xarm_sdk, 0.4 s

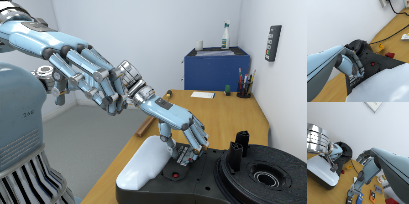R 571 -102 303, 0 0 -100, 100 0 0, 108, tips 16 23 126, 25 155 127, 7 155 127, -11 156 122, -28 156 103. L 719 11 123, 0 0 -100, -98 18 0, 17, tips 17 -72 127, 25 -105 127, 6 -106 127, -11 -107 123, -28 -109 106. Camera 783 -336 410, -32 87 -38, 95 32 -6
right.set_servo_cartesian([570.6, -102.3, 303.4, -179.9, 0.0, 90.0])
right.set_gripper_position(850)
right.move_thumb(16.1, 22.8, 126.3)
right.move_index(24.9, 155.3, 127.3)
right.move_middle(6.5, 155.1, 127.3)
right.move_ring(-11.4, 155.8, 122.5)
right.move_little(-28.0, 155.9, 103.0)
left.set_servo_cartesian([719.4, 11.2, 122.7, -179.9, 0.0, -100.1])
left.set_gripper_position(134)
left.move_thumb(16.6, -72.3, 126.6)
left.move_index(25.0, -105.4, 127.4)
left.move_middle(6.4, -106.2, 127.3)
left.move_ring(-11.0, -107.2, 122.6)
left.move_little(-28.0, -109.1, 106.3)

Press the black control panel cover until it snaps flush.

left.set_servo_cartesian([719.2, 11.3, 112.2, -179.9, 0.0, -100.1])
left.set_gripper_position(138)
left.move_thumb(16.6, -72.0, 127.0)
left.move_index(25.0, -106.3, 127.4)
left.move_middle(6.4, -106.5, 127.3)
left.move_ring(-11.0, -107.0, 122.6)
left.move_little(-28.0, -109.0, 106.3)
